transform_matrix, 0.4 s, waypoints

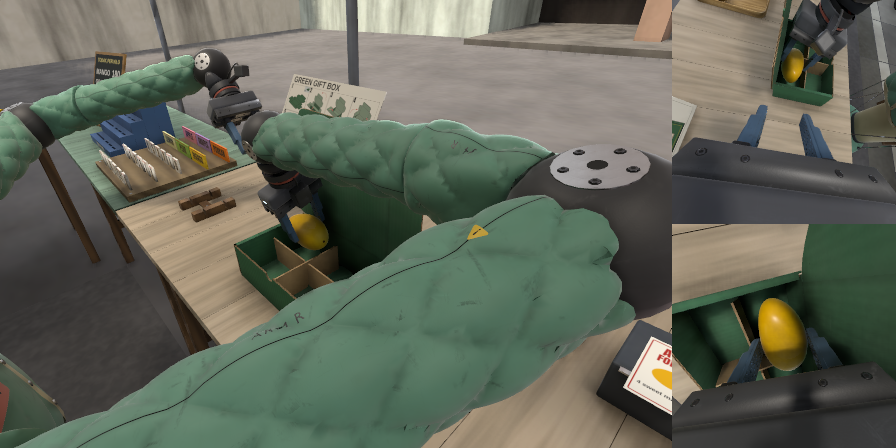R 660 65 101, 27 0 -96, 96 0 27, 61. L 681 271 217, -1 -71 -71, -100 1 0, 46. Base. Camera 298 -484 513, 53 66 -53, 76 -65 -5
right matrix: 0.004 0.963 0.269 0.660 1.000 -0.004 -0.001 0.065 0.000 0.269 -0.963 0.101; gripper: 0.061
left matrix: -0.004 -1.000 -0.006 0.681 -0.705 0.007 -0.709 0.271 0.709 0.002 -0.705 0.217; gripper: 0.046
base: 0.000 0.000 0.000

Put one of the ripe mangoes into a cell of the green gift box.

right matrix: 0.004 0.987 0.163 0.660 1.000 -0.004 0.000 0.064 0.000 0.163 -0.987 0.070; gripper: 0.055
left matrix: -0.003 -1.000 -0.007 0.681 -0.706 0.007 -0.708 0.270 0.708 0.003 -0.706 0.217
